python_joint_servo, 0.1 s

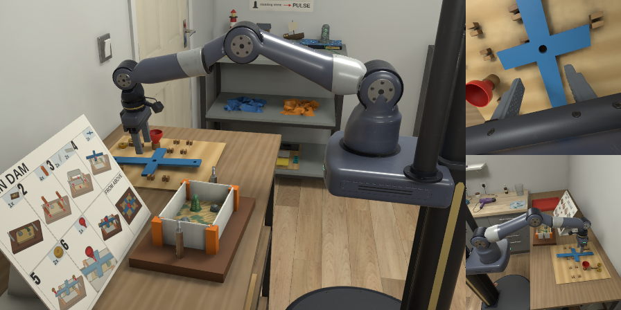R joints -5 79 23 -8 82 4, 717 33 919, -7 -14 -99, -5 99 -13, 60. Torso joints 585. Base. Camera 161 1254 1492, 20 -89 -42, -97 -22 1
arm.servo_j([-0.094, 1.375, 0.408, -0.132, 1.439, 0.075])
arm.gripper.move(0.060)
torso.move(0.585)
base.move(0.000, 0.000, 0.000)

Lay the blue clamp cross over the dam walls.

arm.servo_j([-0.096, 1.377, 0.415, -0.134, 1.428, 0.079])
arm.gripper.move(0.061)
